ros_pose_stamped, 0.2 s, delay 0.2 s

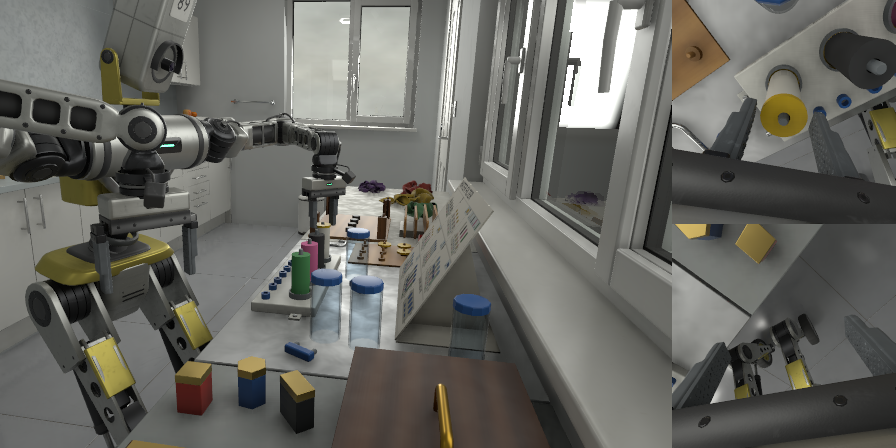R 361 -240 181, 0 0 -100, -30 -95 0, 110. L 294 370 130, 0 0 -100, -42 -91 0, 52. Base. Camera 895 -660 420, -46 85 -24, 87 49 3
right_pose: {position: {x: 0.3607, y: -0.2396, z: 0.1811}, orientation: {x: -0.989, y: 0.151, z: 0.001, w: 0.001}}
right_gripper: {position: 0.1100}
left_pose: {position: {x: 0.2936, y: 0.3697, z: 0.1300}, orientation: {x: 0.977, y: -0.213, z: -0.002, w: 0.000}}
left_gripper: {position: 0.0515}
base: {forward: 0.0000, left: 0.0000, turn_left: 0.000}

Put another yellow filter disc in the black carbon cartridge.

left_pose: {position: {x: 0.2947, y: 0.3713, z: 0.1540}, orientation: {x: 0.977, y: -0.214, z: -0.002, w: 0.000}}
base: {forward: -0.0001, left: 0.0000, turn_left: 0.000}
